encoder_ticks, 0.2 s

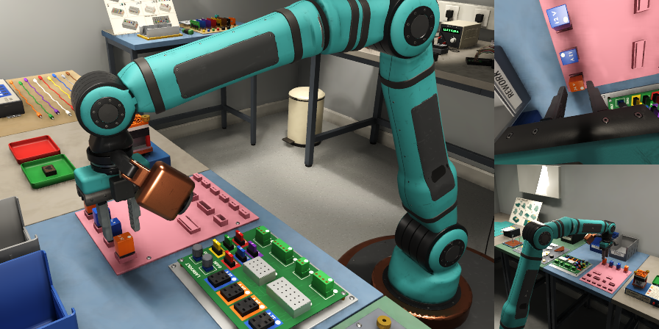R joints -5 16 87 0 76 -100, 817 63 63, 0 0 -100, -97 -26 0, 37. Camera 838 751 512, -30 -84 -45, -94 34 0
1993,2234,3037,2046,2918,907,37

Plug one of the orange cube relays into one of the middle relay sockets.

1993,2235,3042,2046,2912,908,37
